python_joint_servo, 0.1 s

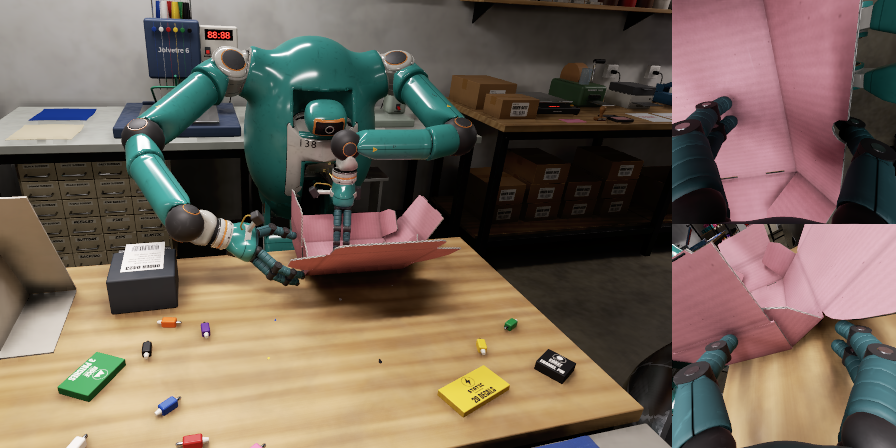R joints 54 54 -57 69 143 -66 12, 494 -149 58, -6 91 -41, 95 -8 -30, 108, tips 0 -62 146, 12 63 146, -12 63 146. L joints 73 29 -73 107 71 -91 76, 343 3 19, -1 1 -100, -97 26 2, 110, tips 0 64 146, 12 -64 146, -12 -62 146. Torso joints 485. Base. Camera 1390 -321 564, -87 26 -43, 26 96 5
right.servo_j([0.936, 0.937, -0.992, 1.200, 2.498, -1.148, 0.212])
right.gripper.move(0.108)
right.move_thumb(0.000, -0.062, 0.146)
right.move_index(0.012, 0.063, 0.146)
right.move_middle(-0.012, 0.063, 0.146)
left.servo_j([1.279, 0.502, -1.271, 1.866, 1.235, -1.587, 1.325])
left.gripper.move(0.110)
left.move_thumb(0.000, 0.064, 0.146)
left.move_index(0.012, -0.064, 0.146)
left.move_middle(-0.012, -0.062, 0.146)
torso.move(0.485)
base.move(0.000, 0.000, 0.000)

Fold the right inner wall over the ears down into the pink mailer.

right.servo_j([0.994, 0.800, -0.960, 0.977, 2.463, -1.394, 0.139])
right.gripper.move(0.110)
right.move_thumb(0.000, -0.064, 0.145)
left.servo_j([1.286, 0.521, -1.287, 1.836, 1.279, -1.571, 1.111])
left.move_thumb(0.000, 0.064, 0.145)
left.move_index(0.012, -0.065, 0.147)
left.move_middle(-0.012, -0.061, 0.147)
